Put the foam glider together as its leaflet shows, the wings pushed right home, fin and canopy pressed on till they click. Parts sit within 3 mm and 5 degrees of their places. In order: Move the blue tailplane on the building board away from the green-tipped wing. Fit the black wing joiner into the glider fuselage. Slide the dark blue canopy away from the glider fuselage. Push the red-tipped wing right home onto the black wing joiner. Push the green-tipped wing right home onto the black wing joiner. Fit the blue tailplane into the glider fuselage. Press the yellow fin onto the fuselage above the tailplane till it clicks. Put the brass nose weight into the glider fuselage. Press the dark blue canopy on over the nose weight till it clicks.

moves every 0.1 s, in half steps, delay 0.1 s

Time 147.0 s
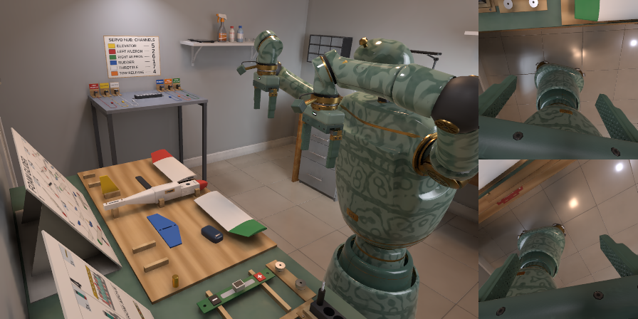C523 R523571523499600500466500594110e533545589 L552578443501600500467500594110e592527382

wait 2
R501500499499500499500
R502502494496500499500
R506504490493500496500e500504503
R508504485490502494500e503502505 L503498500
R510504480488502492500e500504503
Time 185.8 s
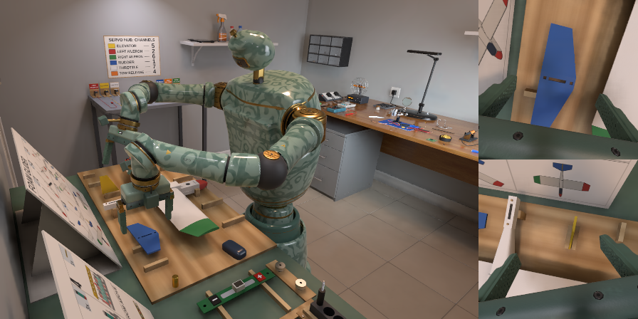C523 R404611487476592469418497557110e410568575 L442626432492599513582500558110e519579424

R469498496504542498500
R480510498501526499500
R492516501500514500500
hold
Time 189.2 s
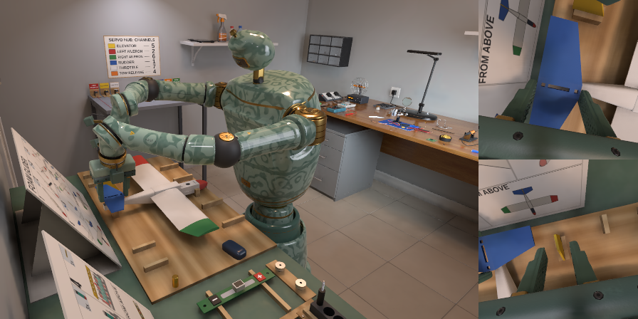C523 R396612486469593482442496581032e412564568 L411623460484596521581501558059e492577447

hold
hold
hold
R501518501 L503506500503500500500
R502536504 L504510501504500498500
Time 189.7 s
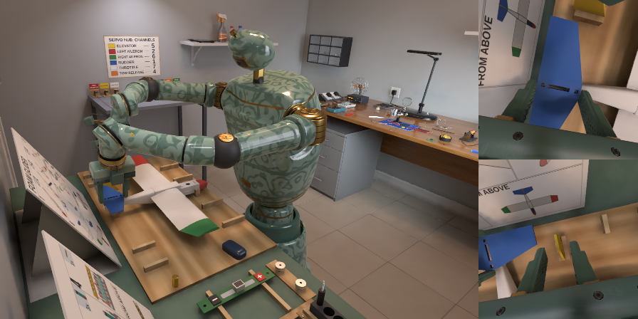C523 R396613486469593482442496581032e412565568 L411624460484596521581501558059e492578448

R502544504501498501500 L503514500
R502542504 L501512501
R500540503
R500538503
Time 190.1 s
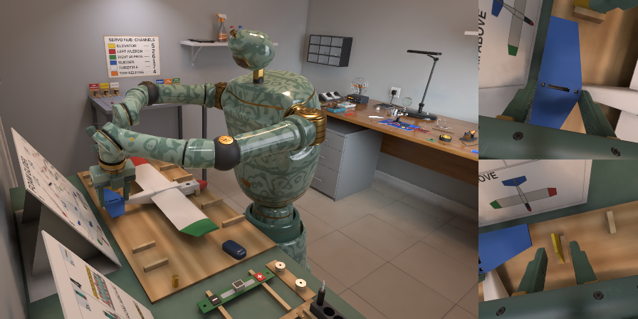C523 R396621486469593483441495581032e411569568 L411626460485596523581499558059e492580448

R501530501
R501524501
R503514500
hold
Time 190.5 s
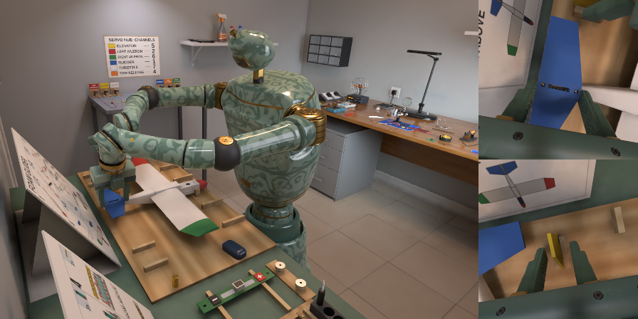C523 R396629486469593482441495581032e411574568 L411627460485596523581499558059e492580448

hold
hold
hold
R500498500500500500468 L501500501500500500514
hold
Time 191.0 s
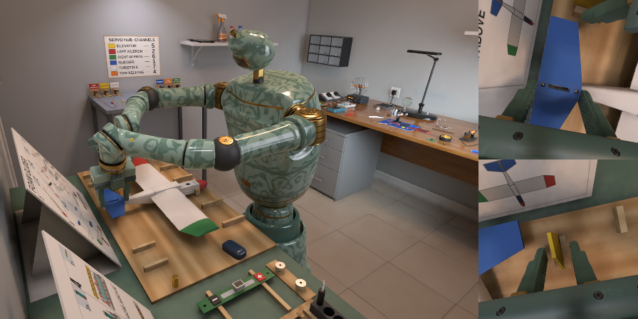C523 R396629486469593482441495581032e411574568 L411626460485596523581499558061e492580448

hold
R501498501
R501494501 L503496497500498500500
R501474501 L509484490500492500500
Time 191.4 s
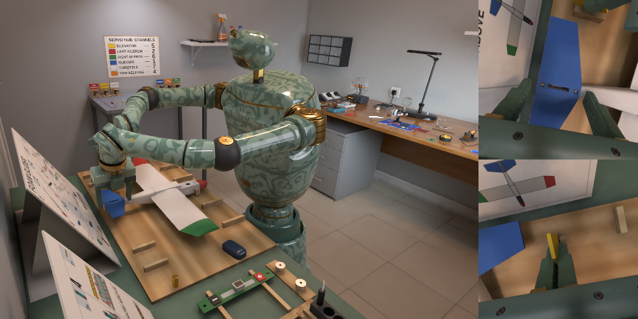C523 R396629486469593482441495581003e411574568 L411627460485596523581499559073e492580447

R500448500 L521474476499484499500
R503426497 L541476451496468496500e543482445
R505422491e505450491 L559484430495452493500e561480431
R515440465499500499500 L570488415497444492500
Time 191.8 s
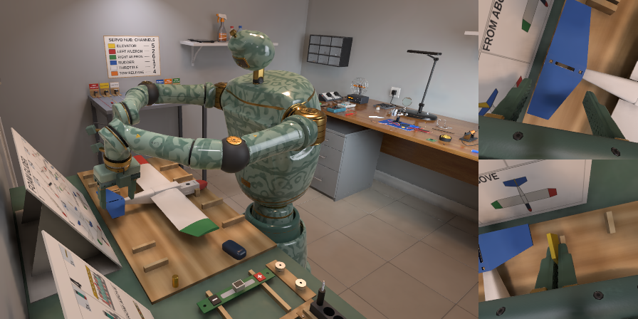C523 R396617486469593482441496581003e411569568 L417623452483597517569499572073e497577441

R527462439 L573490412495442490500
R536484420500500497500 L575494412495442490500
R541494408498500496500 L575494412498442490500
R540498413497500497500 L575496412499442489500
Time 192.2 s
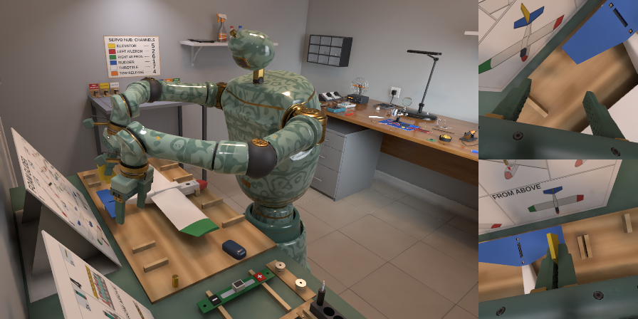C523 R402610472471594482441497581003e416563557 L433621433484598507532499595073e512574427

R535502424496500499500 L576498415499442489500
R522512450 L577502416499442489500
R513520474 L576504415499440489500
R505514491 L574508416502442489500
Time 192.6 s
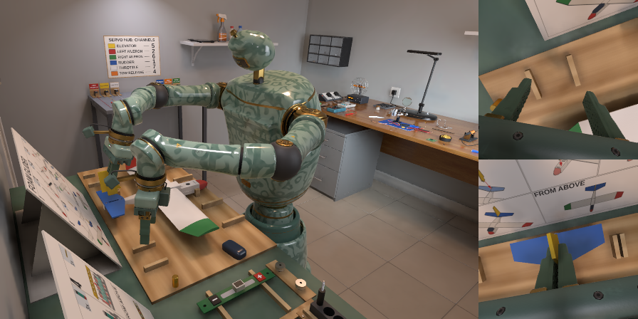C523 R409612458472594481441499581003e426564542 L449621414490599501489498599073e526571420

L574510419502444489500
L570512423501446490500
L560514435502454491500
L540520458502470494500
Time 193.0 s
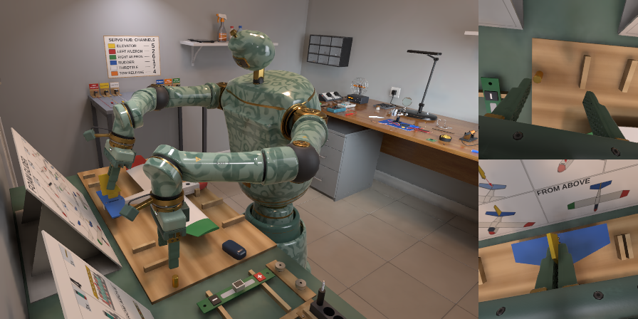C523 R409613458472594480441499581003e426566541 L466624396498600501446498584073e536570417

L519526479500484497500
L508518491
hold
hold
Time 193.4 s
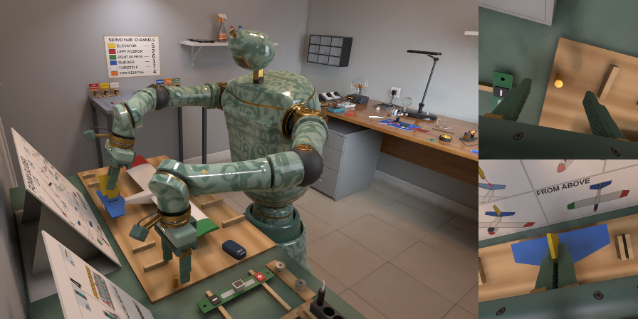C523 R409613458472594480441499581003e426566541 L468628393500600501440499580073e537572416

L500498503
R500502500 L500498503500500500463
R501512501
R501522501497500500500
R501526501
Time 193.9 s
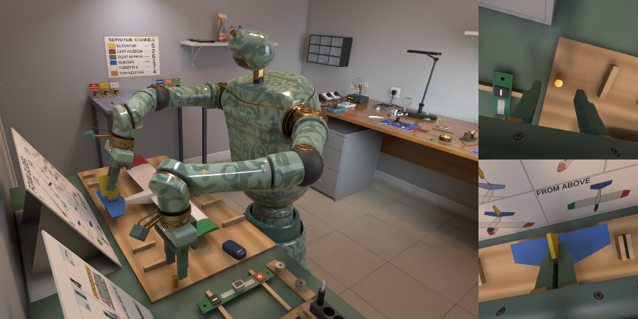C523 R409615458472594480441499581003e426566541 L468628393500600501440499580035e537572416

R500526503
R501522501
R500518500
R499518499
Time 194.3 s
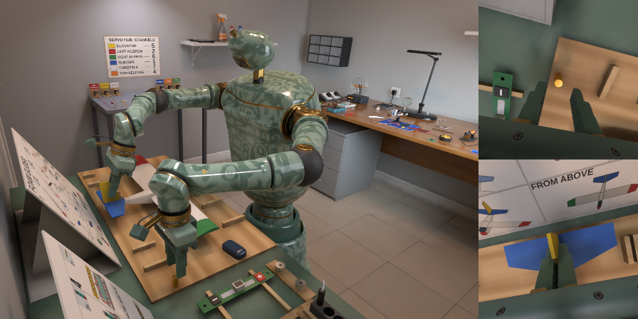C523 R409620458472594479441500581003e425569542 L468628393500600501441499580036e537572416

R499524499
R499526499
R499524499
R499518499
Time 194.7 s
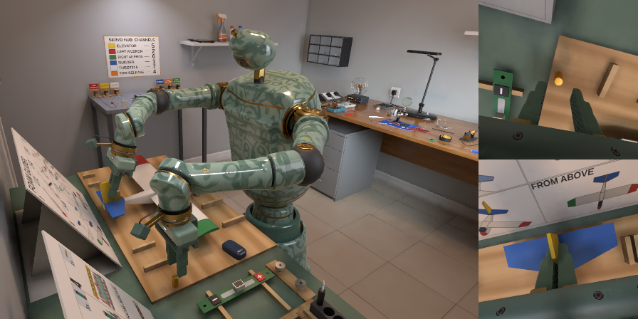C523 R409620458471593479441500581003e425570542 L469628393499600501441499580036e537572416

R500510500
R500502500
R501496501
R501494501 L500498500
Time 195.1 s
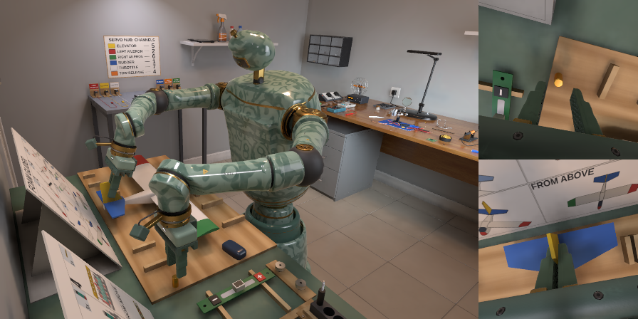C523 R409620458472594479441500581003e425570542 L468628393500600501441499580036e537572416

hold
hold
hold
R501500501 L499514499
